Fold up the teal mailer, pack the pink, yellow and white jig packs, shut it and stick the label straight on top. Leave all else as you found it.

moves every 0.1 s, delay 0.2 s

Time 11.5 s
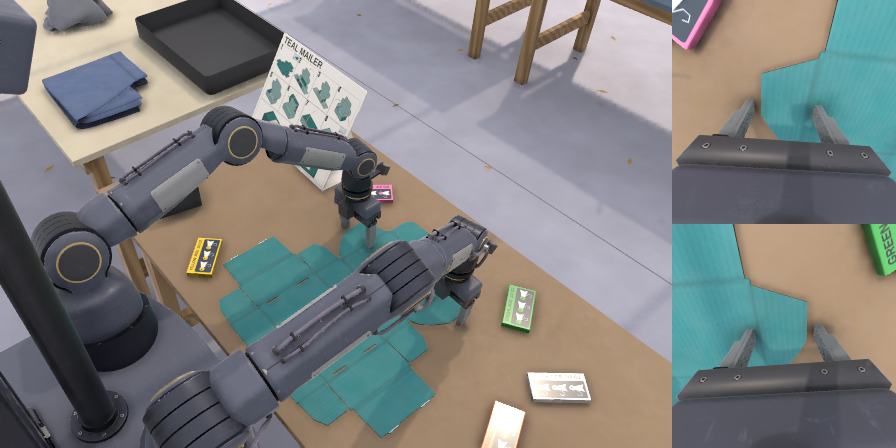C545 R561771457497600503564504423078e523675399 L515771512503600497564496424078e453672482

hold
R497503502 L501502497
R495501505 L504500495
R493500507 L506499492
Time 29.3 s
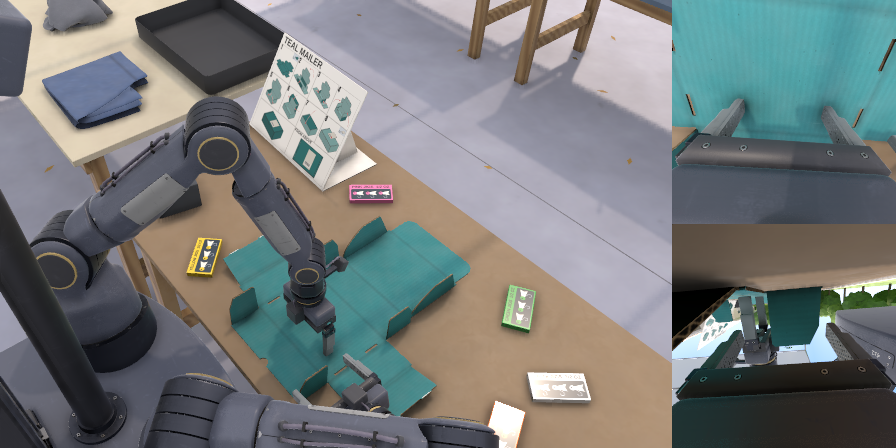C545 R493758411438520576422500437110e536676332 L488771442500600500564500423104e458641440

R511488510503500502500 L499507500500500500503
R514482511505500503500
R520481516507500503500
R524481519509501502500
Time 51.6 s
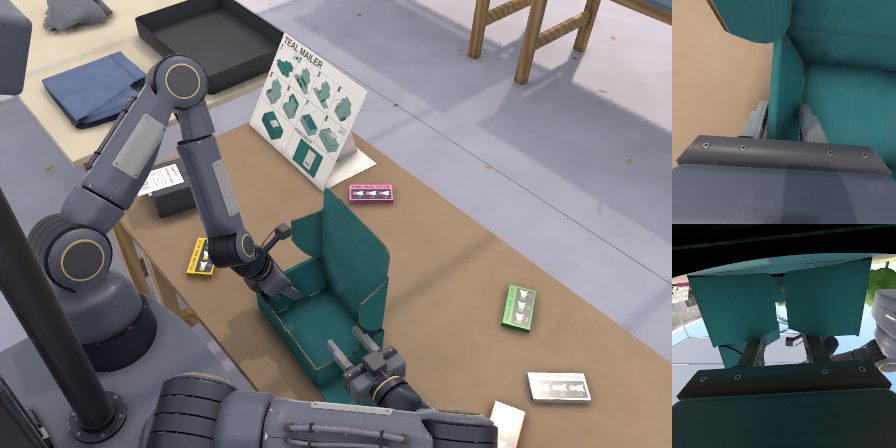C545 R504752428445506583417500445048e538683337 L478766468542586529555501416038e432651490

L495500507
R499508498498500499505 L493500509501499501490
R499507498 L495500506502499501490
R500506498 L496501505502499501491
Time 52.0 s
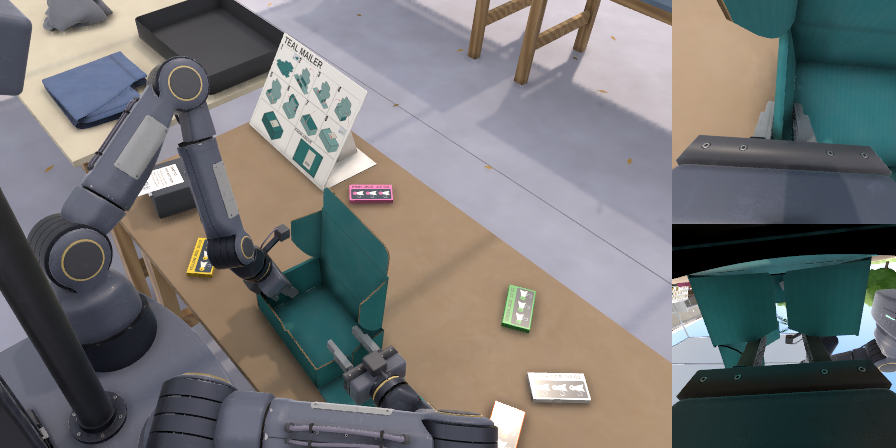C545 R504752428445506583417500444048e538683337 L477767469543586528554501416020e431652491

hold
L498501502501499501497
hold
hold
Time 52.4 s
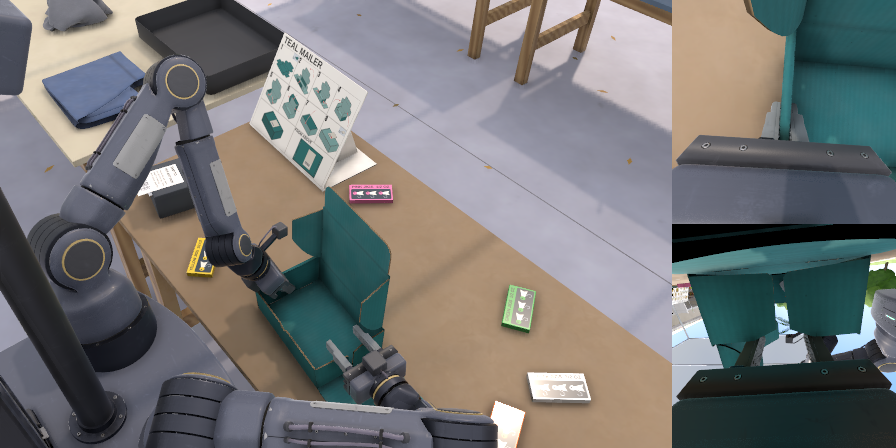C545 R504752428444507583417500444052e538682337 L476767470543586529555501416009e431652492

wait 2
L499503502
L499506502
L499508502
L499511502
L499513502
L499514502
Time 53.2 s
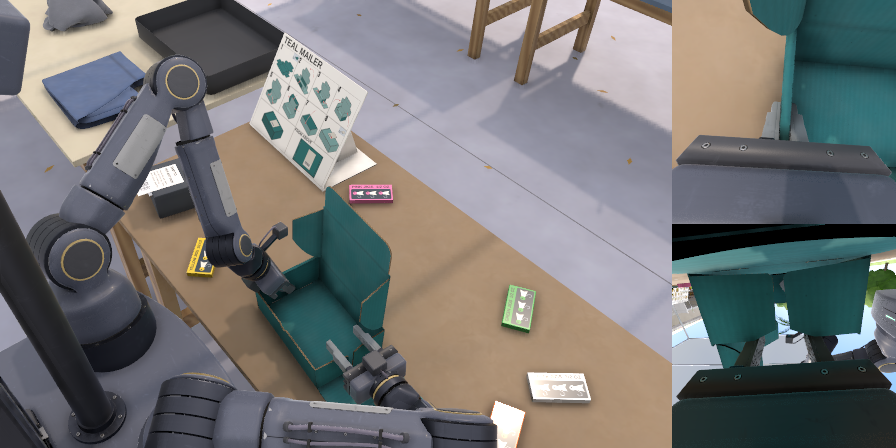C545 R504752428444507583417500444052e538682337 L476767470542586529555501416009e431652492

hold
hold
hold
R499503499 L498509502501500502497
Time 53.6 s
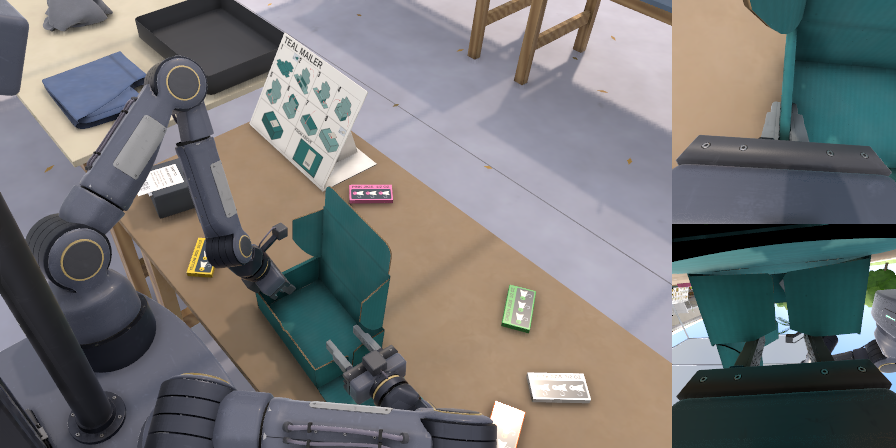C545 R504752428444507583417500444052e538682338 L476767470543586529555501416009e431652492

R500499496 L497506501502500502500
R505495485 L497505501
R511491474500499498503
R513490470500492488500
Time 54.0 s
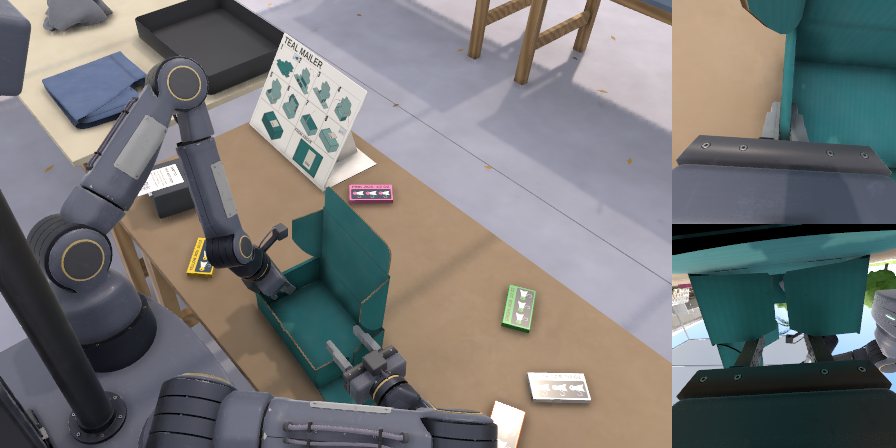C545 R505752427445508583417500444053e538681337 L476767470542586530555502416009e431652491

R513491471499484478505
R513492474498480472500
R513494475497480471509
R512497477497480470500
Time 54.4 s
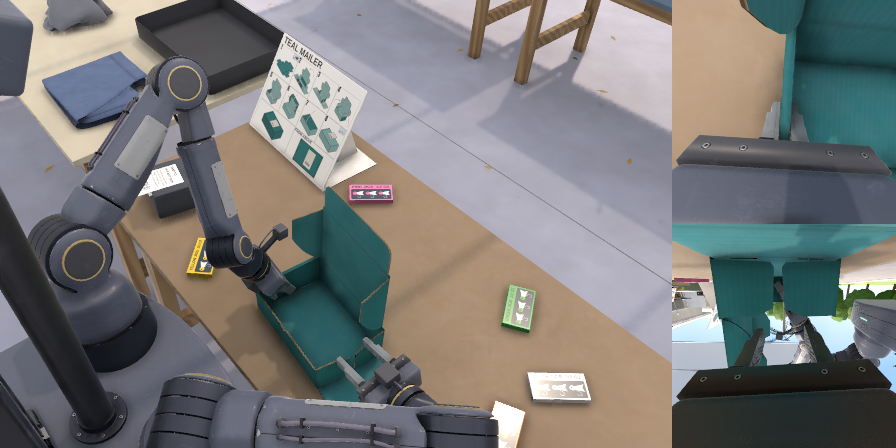C545 R510748416438518577424512436053e535670334 L476767470542586530555502416009e431652491

R512501479497479470503
R511504482498479471500
R511507483497480471504
R510508485497480471500
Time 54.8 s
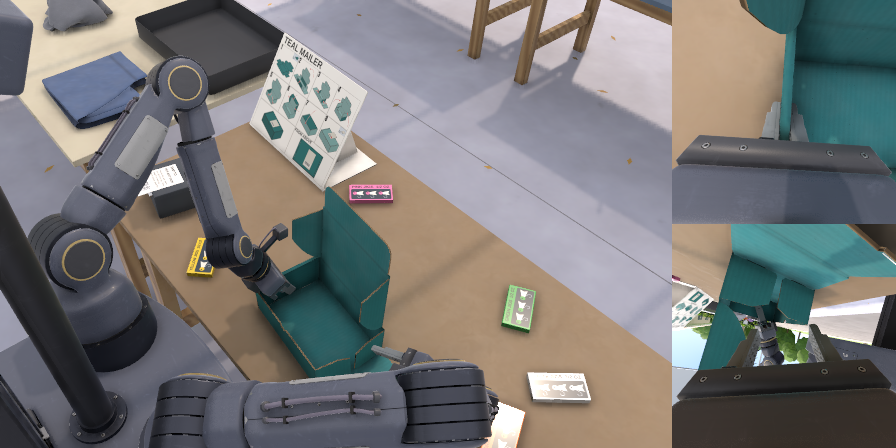C545 R515747406433548556456535417065e530653338 L476767470542586530555502416009e431652491

R511509486497480471503
R511510486498480471500
R511510487498480471504
R512511488497480471500
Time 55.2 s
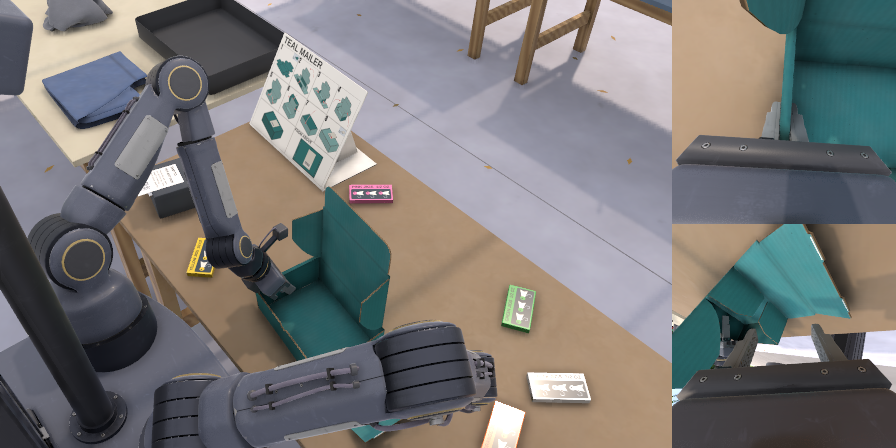C545 R520751399445576536498542409072e524642343 L476767470542586530555502416009e431652491

R512515489497481471500
R508527494499484475500
R503535500502487482500
R498529505503493492500
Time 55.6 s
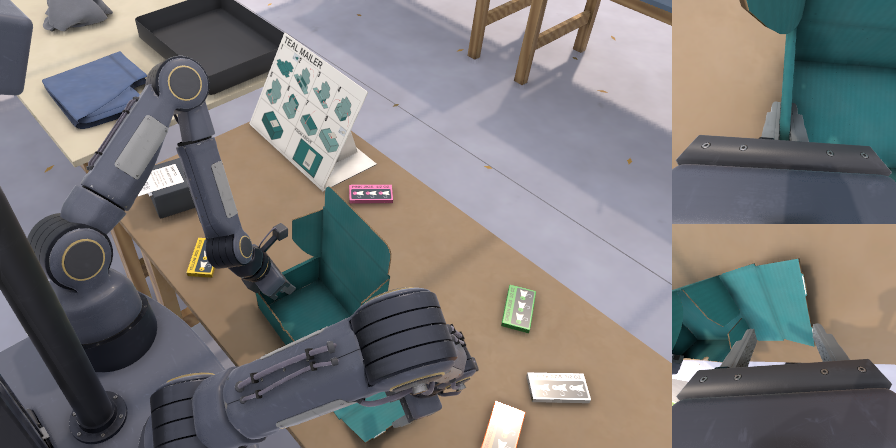C545 R526756394473594521539531413076e518635347 L476767470542586530555502416009e431652491

R494515509504498498503
R490502514504500502500
R487493517504500503500
R488480515504500503500
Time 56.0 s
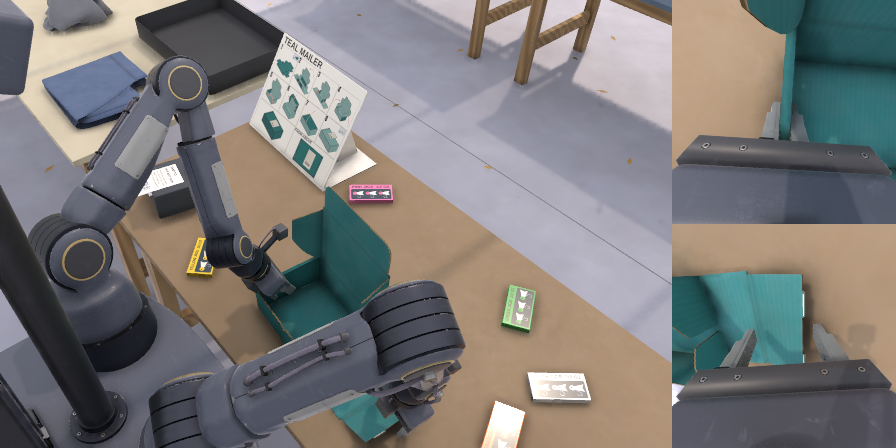C545 R526767396485596522554527420076e522640352 L476767470542586530555502416009e431652491

R489467514504500503500
R486460518
R482457525
R477458533
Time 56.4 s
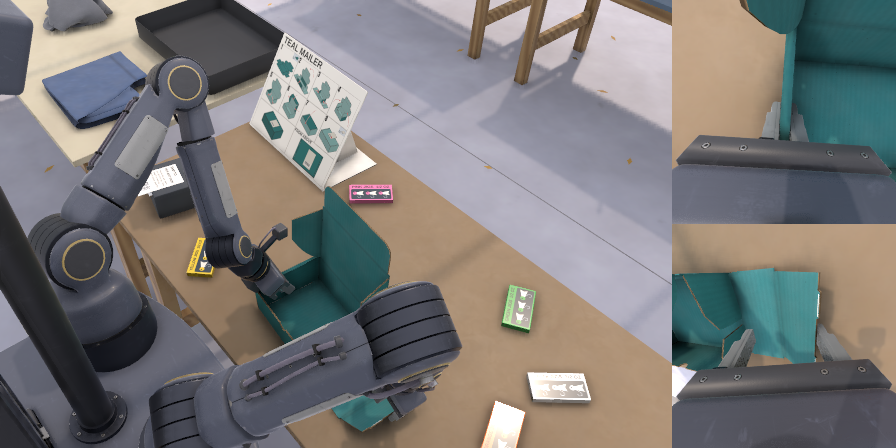C545 R522760402482594527552533421079e519636349 L476767470542586530555502416009e431652491

R475462537
R472470541
R474480537501500499489
R493495507501501495500
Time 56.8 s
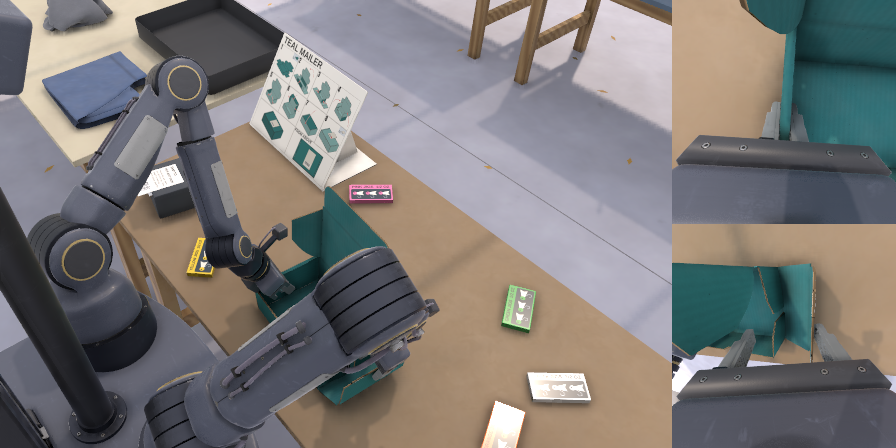C545 R513743414481594528552534422079e509625353 L476767470542586530555502416009e431652491

R515509472501502491483
R529513450501503488500
R531509446500504486500
R533503448500503485500
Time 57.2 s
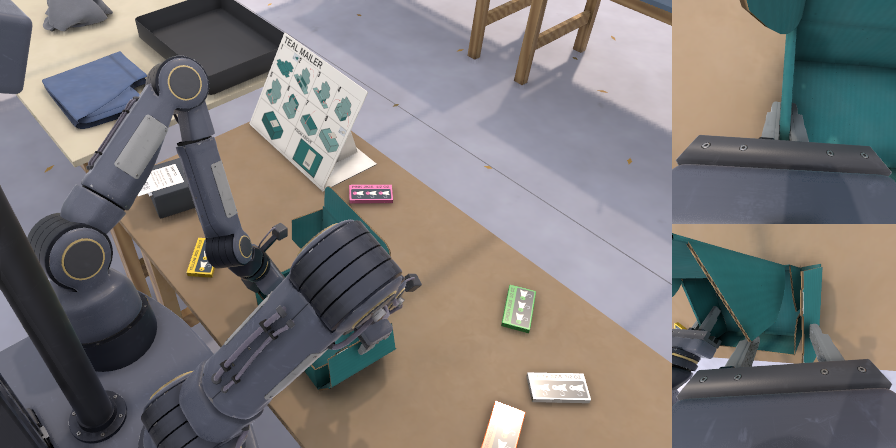C545 R510740418488595528553530421062e504622355 L476767470542586530555502416009e431652491

R533499451500503486500
R529503458503503489500
R523508468506502493500
R520513472507502495500
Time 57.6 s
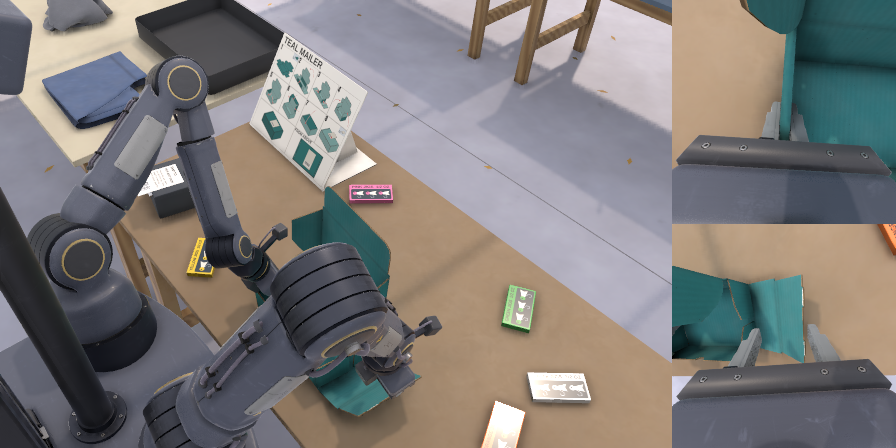C545 R524742396508595529555520419062e499619345 L476767470542586530555502416009e431652491

R514523482509502497500
R505536493512502499500
R495538506517503502500
R481522525524504506500
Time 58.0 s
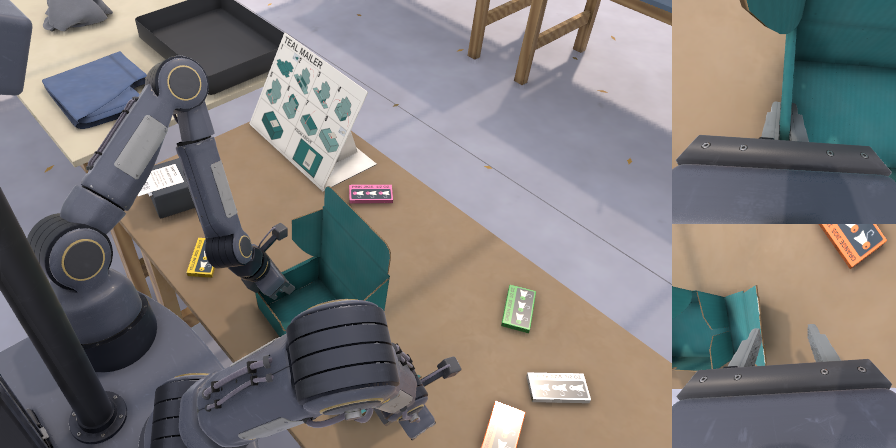C545 R532748386516591538554524419062e504625331 L476767470542586530555502416009e431652491

R471503541528504510500
R468491547528503514500
R466488549526500515500
R467492549522500514500
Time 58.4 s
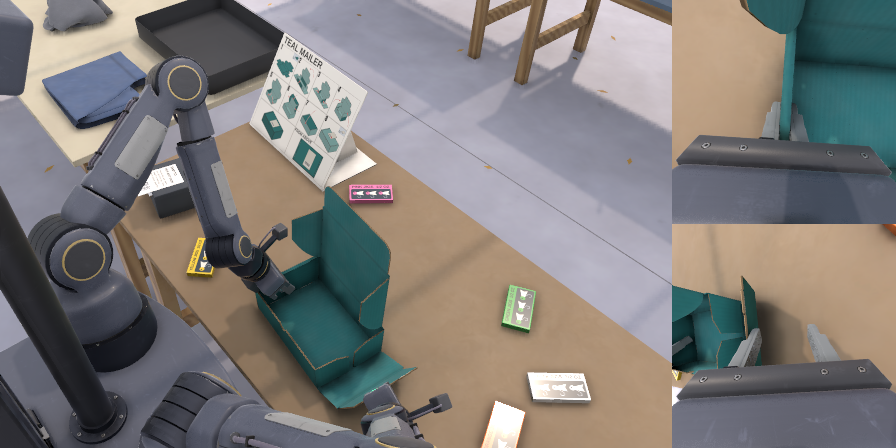C545 R527757394512576564547552429061e516651308 L476767470542586530555502416009e431652492

R468497545516500510500
R472499538506499504500
R475500532497498499500
R479503527487499493500
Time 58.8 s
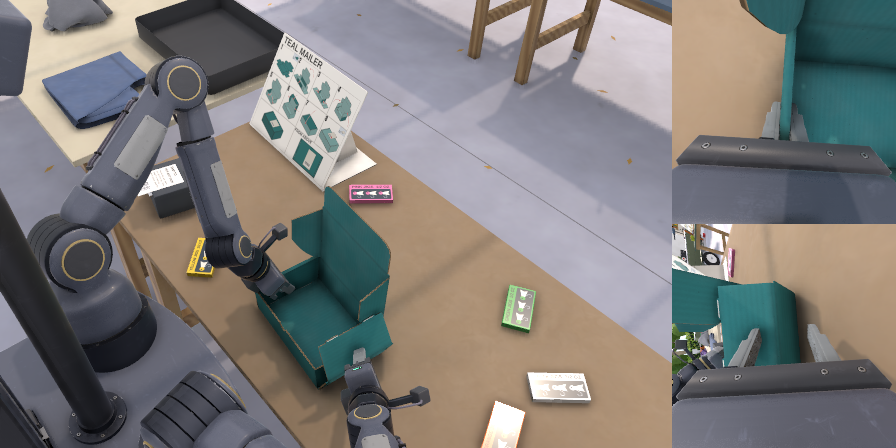C545 R515754413502554584534579449062e521679299 L476767470542586530555502417009e431652492

R484503520482499489500
R489504513478500485500e508438597
R495504505480501485500
R497502501487501490500
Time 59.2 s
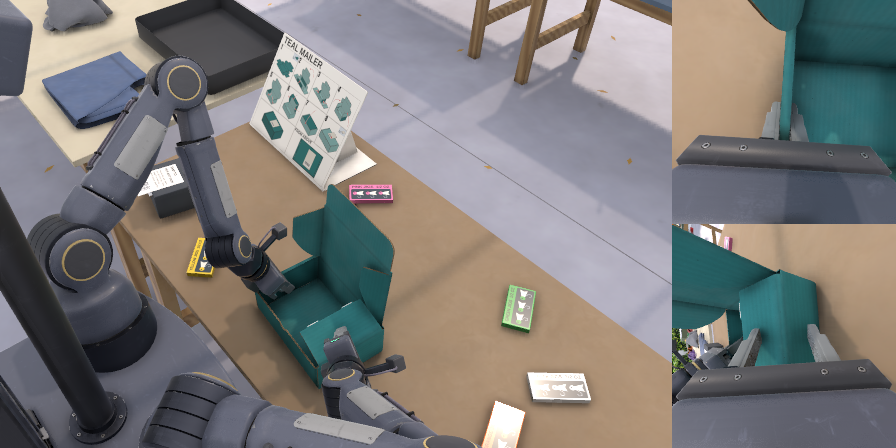C545 R507754424505563577540570440062e532666327 L476767471542586530555502417009e431652492

hold
R500500499498500499500
hold
hold
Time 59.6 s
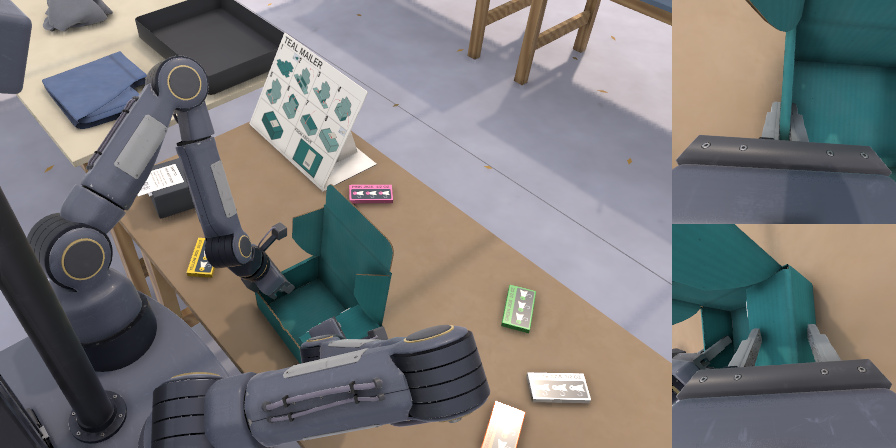C545 R506755425516575565547552429062e531653347 L476767471542586530555502417009e431652491

hold
hold
hold
hold
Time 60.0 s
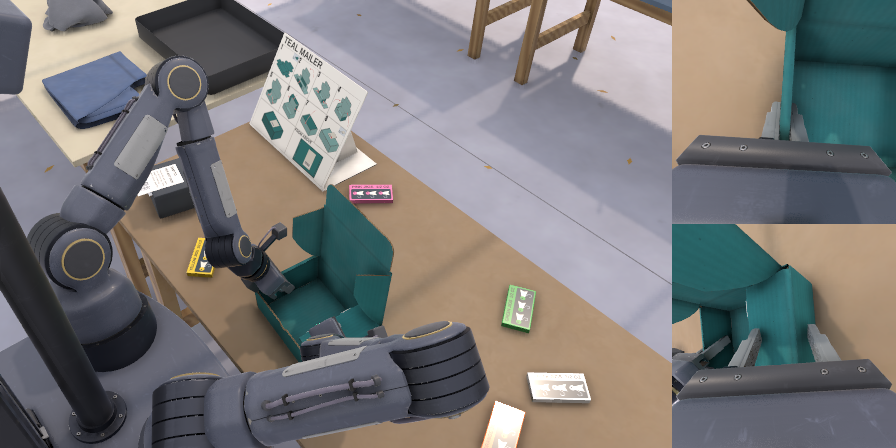C545 R506755425515575564547551429062e530653348 L476767471542586530555502417009e431652491

hold
hold
hold
R500504502494500495496
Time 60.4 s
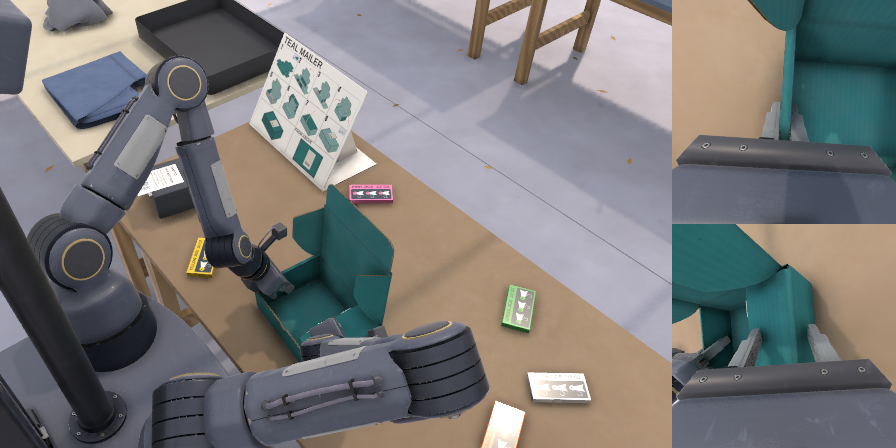C545 R506755425515575564547551429062e530653348 L476767471542586530555502417009e431652491

R502507505487500491490
R502509505484500488500
R502508502485500488500
R500505501491500492500
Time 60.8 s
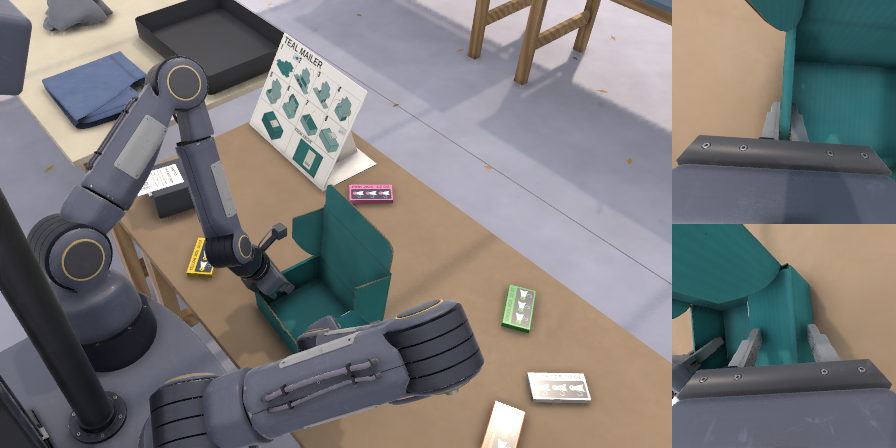C545 R506757426520579558550543425058e528649357 L476767471542586530555502417009e431652492

R500503501496500497500
hold
hold
hold
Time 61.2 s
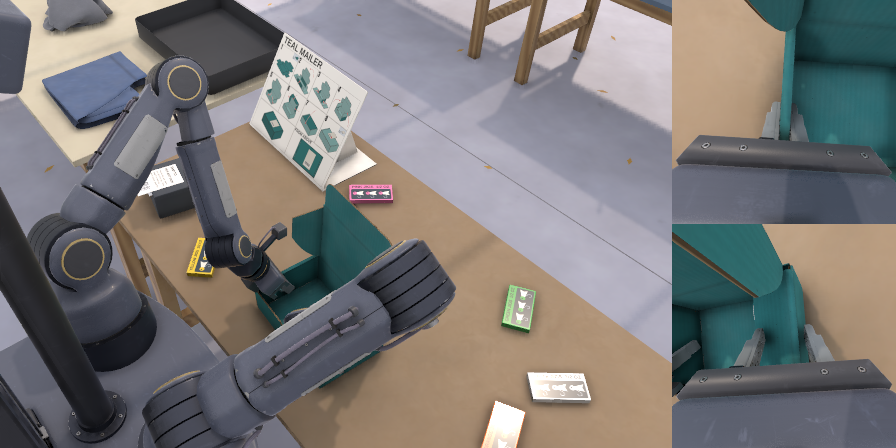C545 R507759427529584546554526420052e523644371 L476767471542586530556502417009e431652491

hold
R500507498493500494500
R501513496487500489492
R501517497486500489500
R502516496489500492486
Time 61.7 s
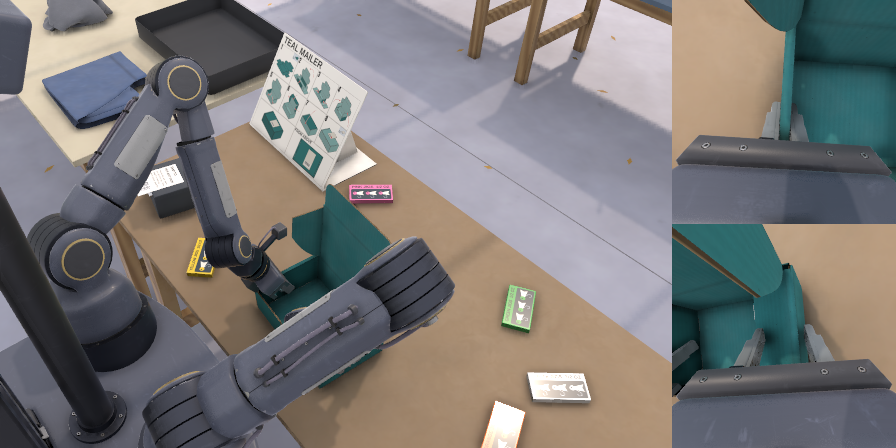C545 R507760426531584544554522419052e522644374 L476767471542586530556502417009e431652492

R502514496493500495500
R501510496496500497492
R502506495
R504502493499500500484
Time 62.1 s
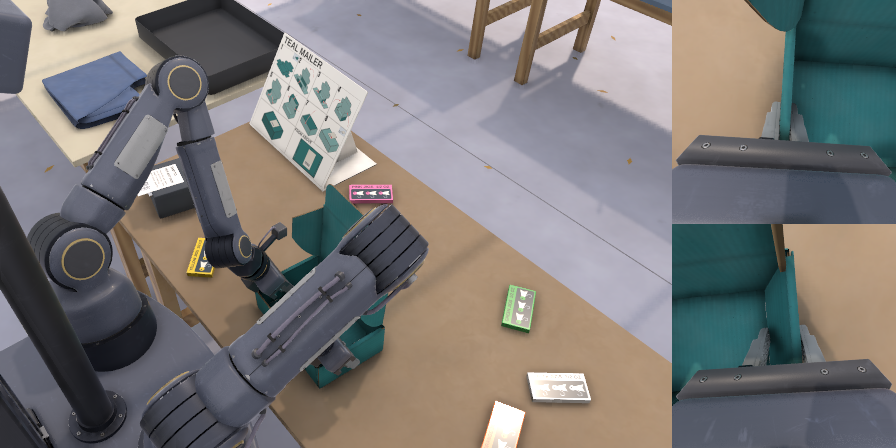C545 R508766425542586530556502417038e517647389 L476767471542586530556502417009e431652491

R505499492
R505499491499501499490
R503500495499501499490
R502500496498501499491
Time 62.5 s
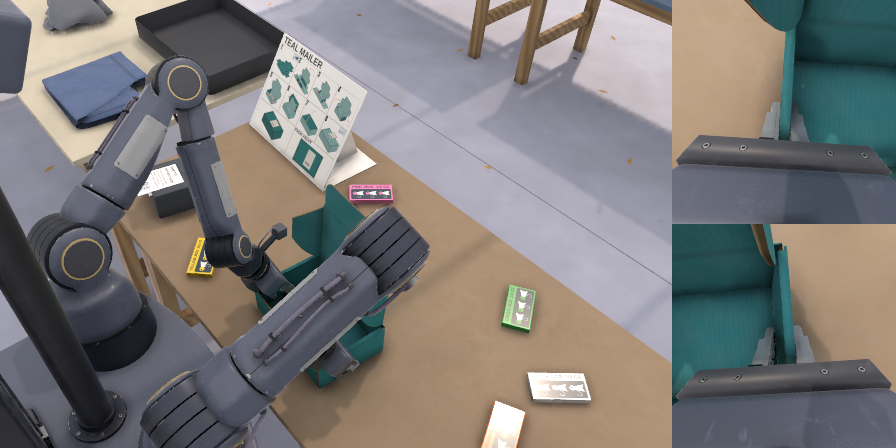C545 R509767424542586530557501418020e518648388 L476767471542586530555502417009e431652491

R501501499499500499496e502502500
hold
hold
hold
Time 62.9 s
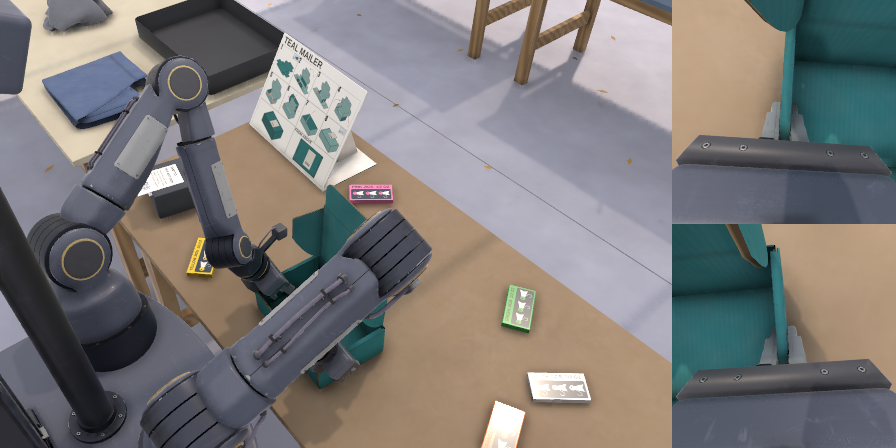C545 R510767422543586529556500417009e518648388 L476767470542586530555502417009e432652491

hold
R500503500 L499503500501501501521
R500506501 L499502500
R500508501
R500509501 L499501500
